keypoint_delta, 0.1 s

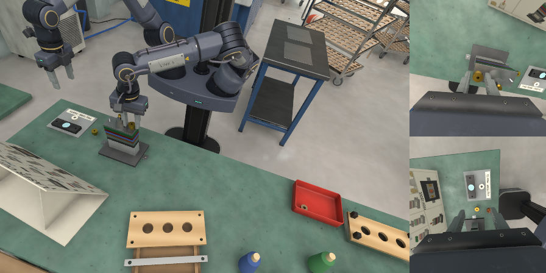R -424 544 708, 0 100 0, 31 0 95, 60. L -166 602 588, 1 100 0, -98 0 18, 32. Base. Camera 1576, 11 73 68, 99 -16 0

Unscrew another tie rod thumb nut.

R500500500 L500500500510499524489500478 B500500500
